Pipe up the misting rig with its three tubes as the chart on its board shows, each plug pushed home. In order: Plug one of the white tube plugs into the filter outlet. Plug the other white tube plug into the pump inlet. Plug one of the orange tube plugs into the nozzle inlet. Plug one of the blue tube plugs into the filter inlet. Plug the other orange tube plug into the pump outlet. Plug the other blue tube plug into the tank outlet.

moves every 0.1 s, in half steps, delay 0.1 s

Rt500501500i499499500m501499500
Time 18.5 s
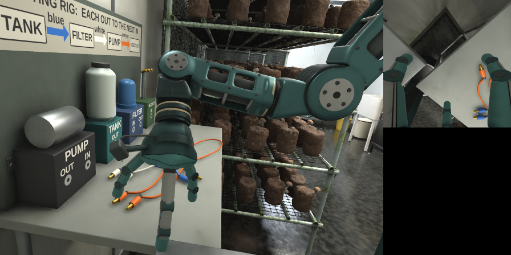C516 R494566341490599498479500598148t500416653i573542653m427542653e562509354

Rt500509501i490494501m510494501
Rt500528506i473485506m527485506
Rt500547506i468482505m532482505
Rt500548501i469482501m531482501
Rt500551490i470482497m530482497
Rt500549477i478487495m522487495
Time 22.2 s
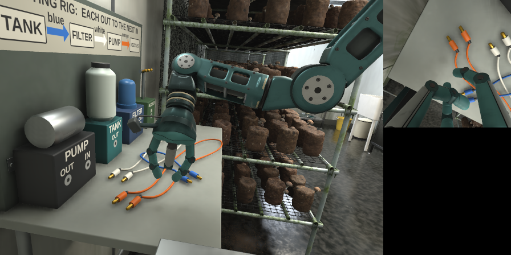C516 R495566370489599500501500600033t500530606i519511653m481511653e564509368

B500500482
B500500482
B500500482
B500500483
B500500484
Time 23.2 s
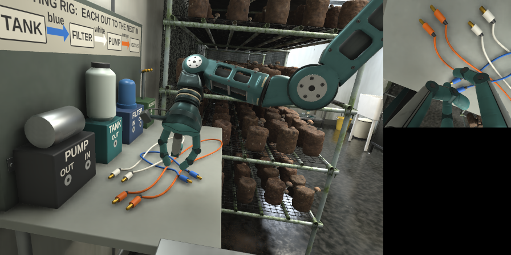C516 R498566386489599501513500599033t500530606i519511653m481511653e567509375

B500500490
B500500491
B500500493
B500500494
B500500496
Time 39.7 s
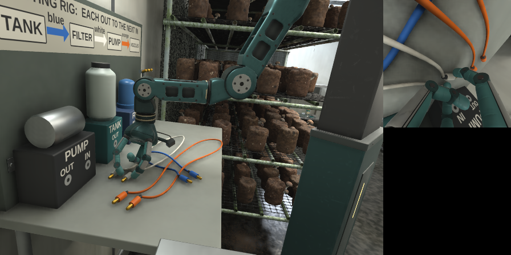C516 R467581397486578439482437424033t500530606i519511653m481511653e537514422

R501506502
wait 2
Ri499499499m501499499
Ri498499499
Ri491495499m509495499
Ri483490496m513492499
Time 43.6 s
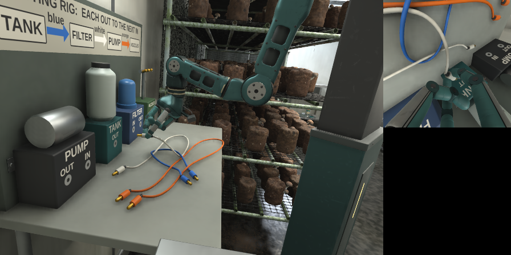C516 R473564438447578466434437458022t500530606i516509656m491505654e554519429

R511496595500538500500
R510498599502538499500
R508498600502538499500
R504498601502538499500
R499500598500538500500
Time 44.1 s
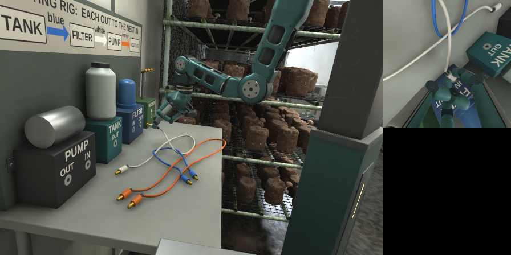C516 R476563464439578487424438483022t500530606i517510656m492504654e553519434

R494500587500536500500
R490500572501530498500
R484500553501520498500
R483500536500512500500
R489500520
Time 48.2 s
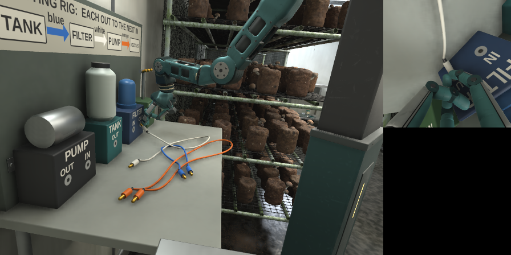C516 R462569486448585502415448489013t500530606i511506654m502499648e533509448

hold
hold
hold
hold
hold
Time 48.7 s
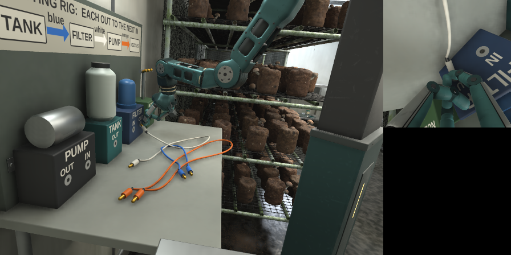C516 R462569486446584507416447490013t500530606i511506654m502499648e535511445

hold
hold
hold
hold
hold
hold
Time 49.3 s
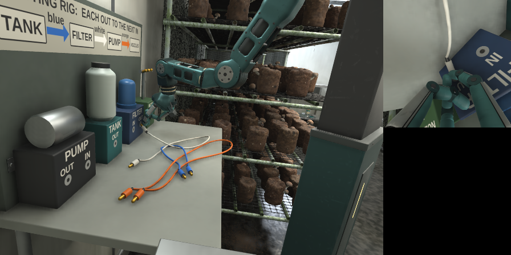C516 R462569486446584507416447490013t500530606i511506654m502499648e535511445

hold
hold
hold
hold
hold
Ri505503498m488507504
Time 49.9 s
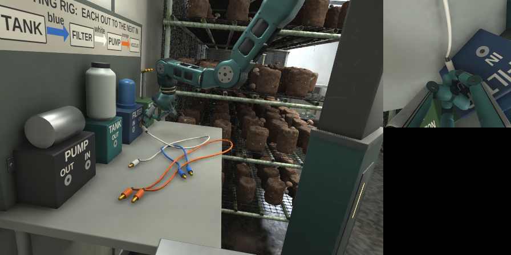C516 R462569486446584507416447490013t500530606i511506654m502499648e535511445

Ri508505499m485509503
Rm484509503
Ri509505501m486508502
Ri508505501
Ri502501500
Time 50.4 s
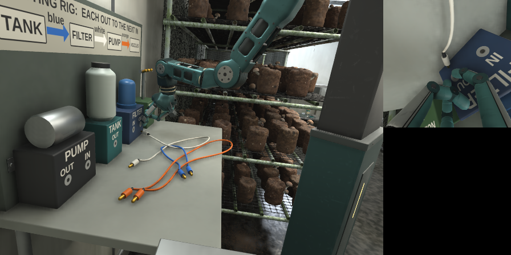C516 R462570486446584506416447490028t500530606i518511652m486508651e535511445

Ri499499500
hold
Ri498499500
hold
hold
R504504486497514503500
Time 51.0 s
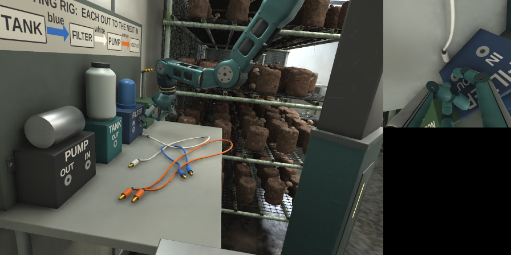C516 R462569486446584507416447490033t500530606i520511653m481511652e535511445

R507508475496530507500
R508514469494538508500
R506518471495540510500
R505524476495540510500
R505528482494538508500
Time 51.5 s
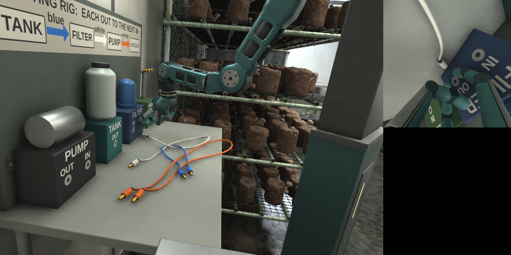C516 R464572481444581517420442512033t500530606i519511653m481511652e539513441

R503530489494538508500
R502532491496536507500
R500528494498528507500
R499522498497516505500
R500514500499508502500
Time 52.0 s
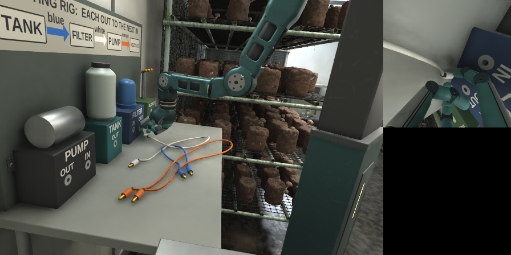C516 R464579478447578532432438539033t500530606i519511653m481511652e542515438

R501510502
hold
R500502500
hold
hold
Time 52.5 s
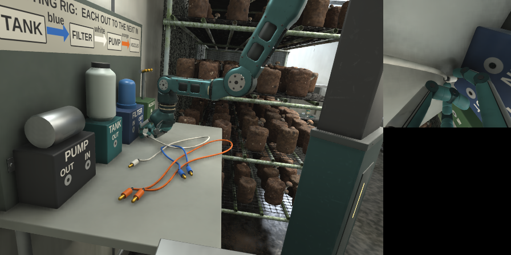C516 R464582478447578533434437542033t500530606i519511653m481511652e542515438

Ri491495500m508495500
Ri483490496m517490496
Ri481489495m519489495
Ri479488491m520489492
Ri477487488m521488489
Rm521488488
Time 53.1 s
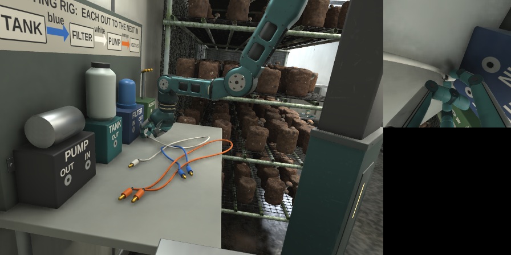C516 R464581478446577534435437541023t500530606i513508655m488507654e542515437

Rm521488488
hold
hold
R507500502499490498500
R511492503499480498500
R514484506499470498500
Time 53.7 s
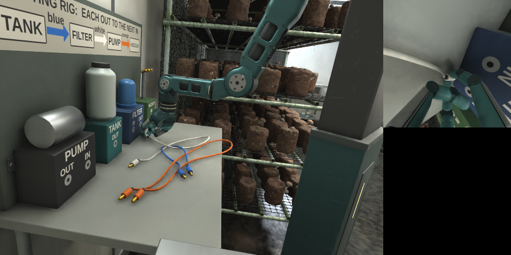C516 R465581478445578531432437538022t500530606i513507655m488507655e543515437

R515476510499466498500
R515472515500464500500
R511472518500464500500
R507474519500464500500
R504476522500466500500
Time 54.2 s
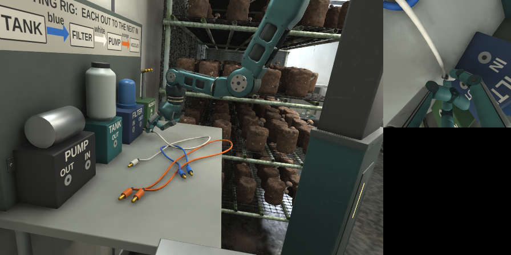C516 R468574480439578513424438516022t500530606i513507655m488507655e545516440

R499480519500476500500
R495484512
R495490506502498499500
hold
R500498500
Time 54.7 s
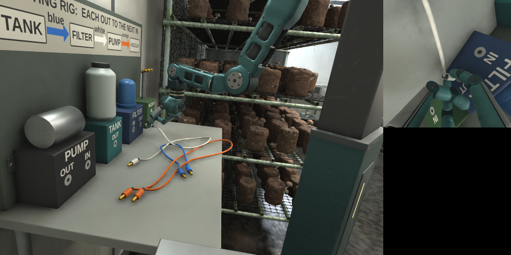C516 R468570483438578505422438505022t500530606i513508655m489507655e543514443

hold
R500500500499498498500
R497500503499496498500
R493498504499494498500
R489498505499494498500
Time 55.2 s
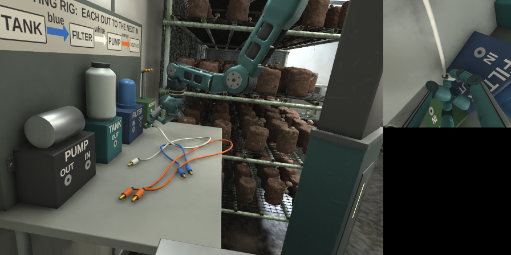C516 R467570484438579503421438504022t500530606i513508655m489507655e543514444

R488498503499494496500
R490498503499494496500
R492500502499494498500
R492500502499494498500
R492500500
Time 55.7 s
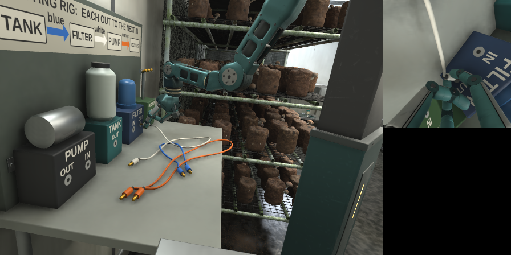C516 R465570484440580500420440500022t500530606i513508655m489507654e539512446

hold
hold
hold
hold
R488498503
R480498504
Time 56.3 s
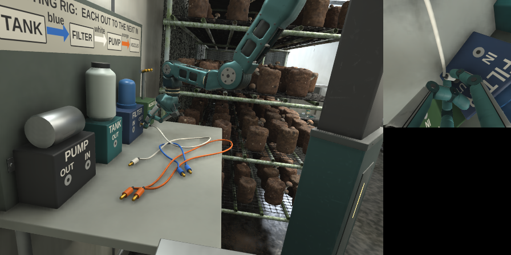C516 R465570484441581499419441499022t500530606i513508655m489506654e538512446

R474496503
R472496504
hold
R482498503
R488500501
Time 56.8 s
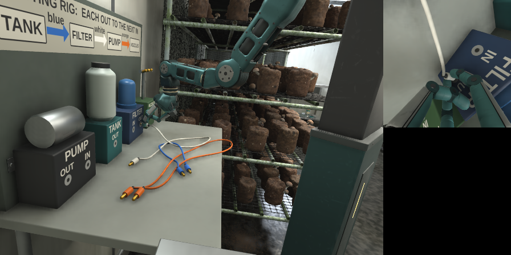C516 R463570484442581499419442500021t500530606i513508655m490506654e536510448

R492500502
R492500502
hold
hold
Ri494496497m504497497
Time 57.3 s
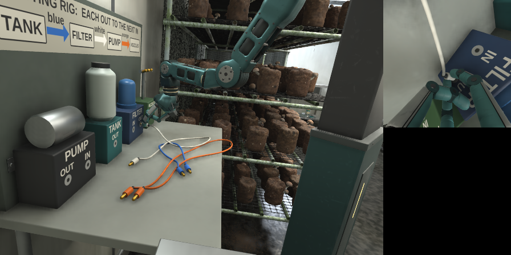C516 R463570484441581499419441499021t500530606i513508655m490506654e536511447

Ri504502500m487508500
Ri505503500m487508498
Rm486508498
Ri502501501m496502501
R502500499i499500499m502499502
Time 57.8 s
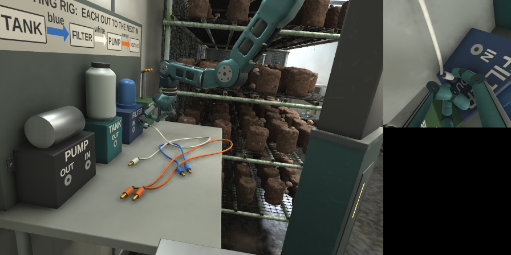C516 R461570485441581499419441499033t500530606i518510656m479512651e536510448

Ri498499499m509495502
Rm513493501
Ri500500499m503498500
Ri501501498m497502499
hold
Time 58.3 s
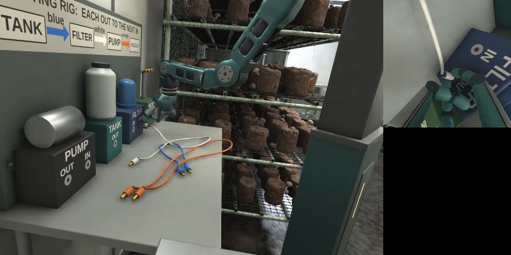C516 R462570485441581499419441499026t500530606i517510654m487508654e536510448

hold
R515504494499510498500m498501499
R526508490501520496500
R526510488501520496500i501501500
R518508491501512498500
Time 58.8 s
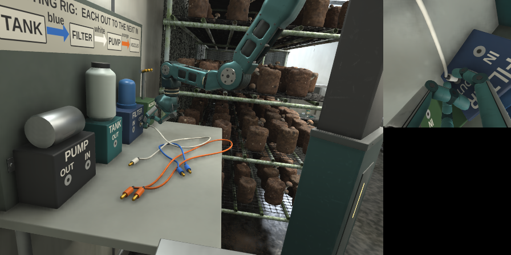C516 R465571484442582504419442506031t500530606i518510653m482510652e538512446

hold
R504502501500502500500
Rm499500500
hold
Ri492495499m509495500
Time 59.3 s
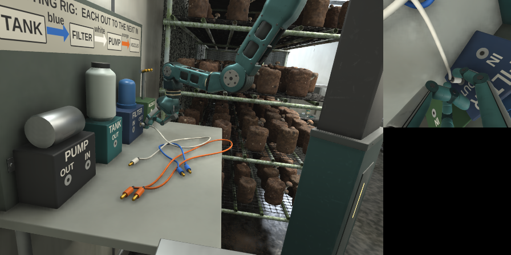C516 R467572483443582507419443509032t500530606i519511653m482511652e540513444

Ri478487489m522487490
hold
Rm518490488
Ri476486482m525486480
Ri476486481
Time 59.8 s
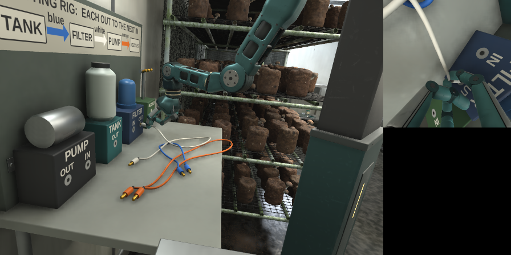C516 R467572483443582507419443509019t500530606i510506650m490506651e540513444

Rm524486481
hold
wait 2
R488494501
R476490505
R469488507
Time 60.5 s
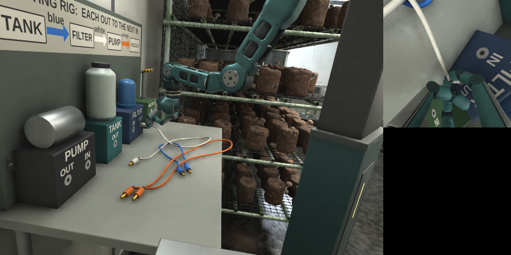C516 R466572483444582507418443510017t500530606i509505650m491505650e540513444

R462490507
R458490506i478487483
R457488508
R455490509
R455494511
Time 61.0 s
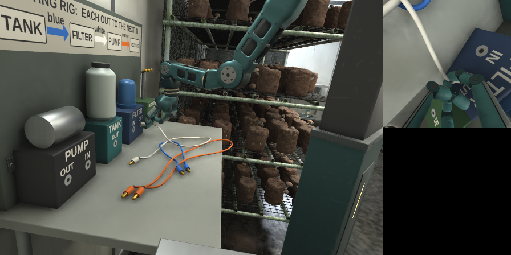C516 R465571484445584506417445511016t500530606i508505648m491505649e536511446

R459494508
R458496506
R457494502
R456492500
R456488500
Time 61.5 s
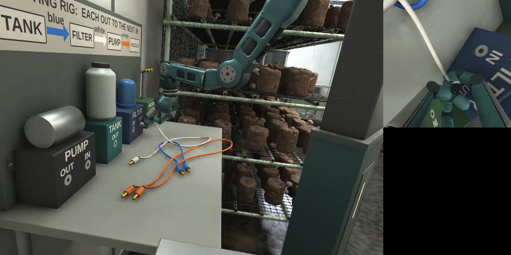C516 R465572484445583507417445511017t500530606i509505648m491505649e536511446

R461486503
R480490502
R496496501
R500498500
hold
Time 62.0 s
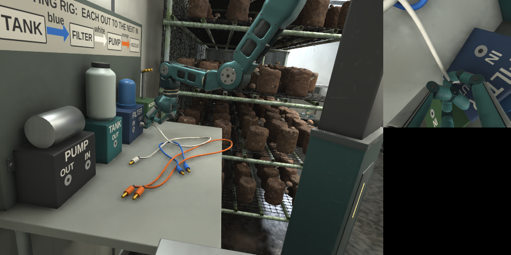C516 R465572483444583507418444510017t500530606i509505649m491505649e538512445

hold
Ri494496494m508496493
R498498501i513507498m487507498
hold
Ri513507497m487507497
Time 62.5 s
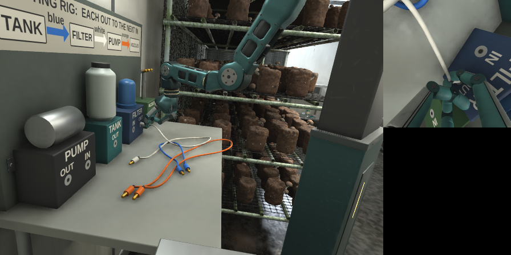C516 R465572483443582507419443509021t500530606i512507648m489506648e538512445

Ri507504502m491505502
R502500499i500500504m499501504
Ri496498505m503498505
R499500498i496497503m505497503
Ri497498502
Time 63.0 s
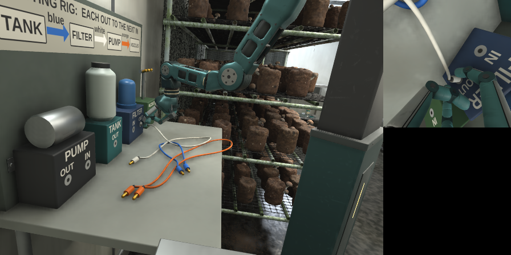C516 R465571484443582507419443509037t500530606i522513650m477513651e538512445

Rm502499501
R500500500
hold
R500496500
R506482498
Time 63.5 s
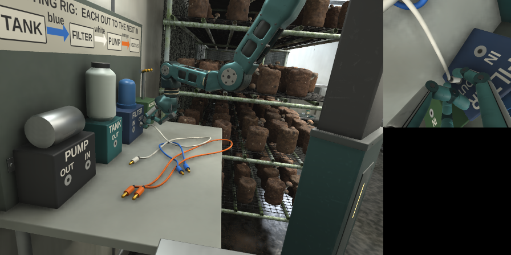C516 R465571483443582507419443509032t500530606i519511652m481511653e538512445

R513468494500496500500
R518464484500478500500
R519470474501460502500
R519482463499448502500
R513492452499444502500
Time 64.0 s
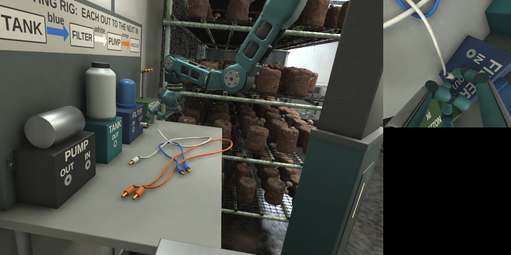C516 R468564480442582499418442497032t500530606i519511652m481511653e541514444

R506496442499444502500
R501500433499444502500
R499504425499446502500
R497506420499446502500
R491508413499444502500
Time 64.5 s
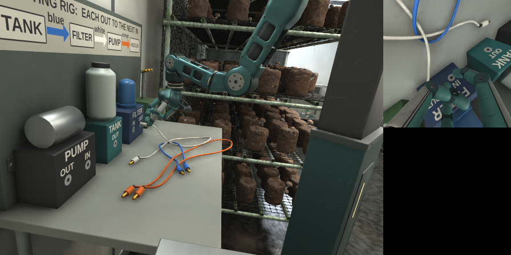C516 R470564464449580470431440460032t500530606i519511652m481511653e543515440

R488512408497444503500
R486516402497446503500
R485518398498446501500
R484520401498448501500
R484522409496454501500
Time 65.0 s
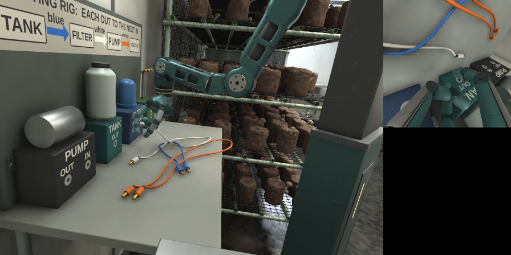C516 R468567439468579447459438433032t500530606i519511652m481511653e541515435

R488524431496466501500
R493522454498478501500
R498512480501490502500
R500504494
hold
